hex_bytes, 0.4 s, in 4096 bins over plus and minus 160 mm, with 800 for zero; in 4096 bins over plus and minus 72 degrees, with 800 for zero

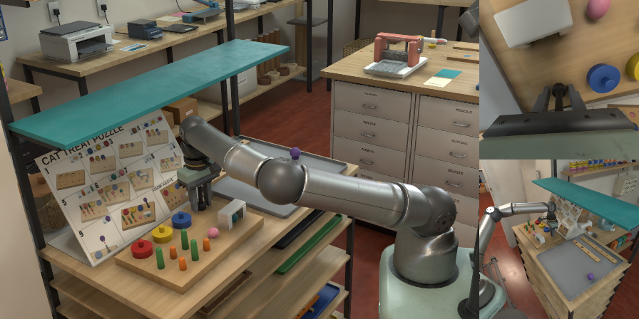R -149 788 1323, 0 100 0, -73 0 -68, 36. Base. Camera 832, -2 44 90, 100 5 0

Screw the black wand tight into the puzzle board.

7FE8018068007FF62D9FB800800800
